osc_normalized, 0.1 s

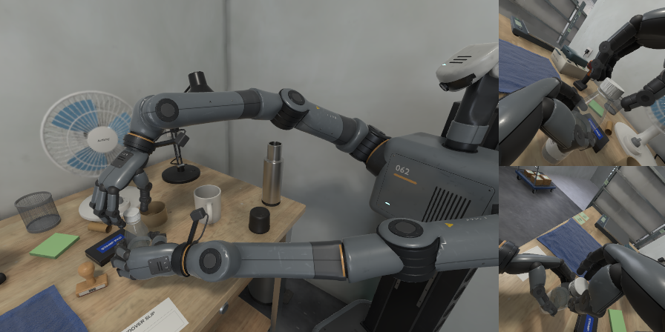R 774 -259 1066, 0 0 -100, 86 51 0, 43, tips 17 17 124, 26 76 125, 6 76 125, -15 77 121. L 776 -263 982, 16 -95 -28, -99 -17 0, 41, tips 17 -15 123, 26 -71 124, 6 -74 125, -15 -74 121. Camera 751 221 1377, -44 -79 -43, -88 48 2

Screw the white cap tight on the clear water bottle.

[0.000, 0.000, 0.000, 0.000, 0.000, 0.000, 0.16, 0.000, 0.017, 0.001, -0.002, -0.019, 0.000, 0.000, -0.015, 0.000, -0.001, -0.007, 0.000, 0.000, 0.000, 0.000, 0.000, 0.000, 0.000, 0.45, 0.000, 0.000, 0.000, 0.000, 0.000, 0.000, 0.000, 0.000, 0.000, 0.000, 0.000, 0.000]
